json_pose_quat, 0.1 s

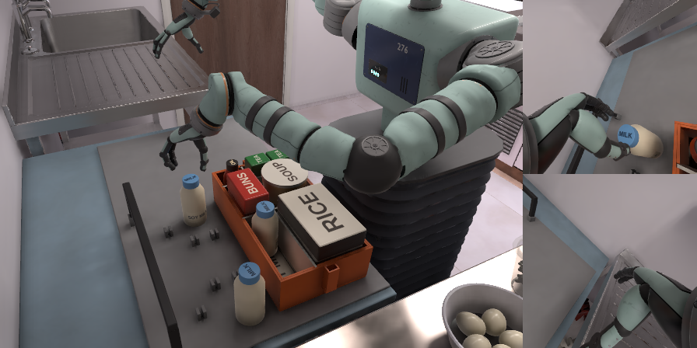R 461 -460 249, 0 1 -100, 100 -9 0, 81, tips 13 -22 96, 18 101 97, 3 101 98. L 568 -39 162, 0 0 -100, -82 57 0, 51, tips 13 -8 104, 18 -71 105, 4 -71 105. Base. Camera 723 665 649, -34 -73 -59, -91 42 0
{"right": {"position": [0.461, -0.460, 0.249], "rotation": [0.002, -0.739, -0.674, -0.003], "gripper": 0.081, "thumb": [0.013, -0.022, 0.096], "index": [0.018, 0.101, 0.097], "middle": [0.003, 0.101, 0.098]}, "left": {"position": [0.568, -0.039, 0.162], "rotation": [0.002, -0.461, 0.887, 0.002], "gripper": 0.051, "thumb": [0.013, -0.008, 0.104], "index": [0.018, -0.071, 0.105], "middle": [0.004, -0.071, 0.105]}, "base": [0.000, 0.000, 0.000]}

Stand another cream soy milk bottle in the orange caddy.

{"right": {"thumb": [0.012, -0.022, 0.096], "index": [0.018, 0.101, 0.096], "middle": [0.003, 0.102, 0.098]}, "left": {"position": [0.568, -0.038, 0.162], "thumb": [0.012, -0.007, 0.104]}}
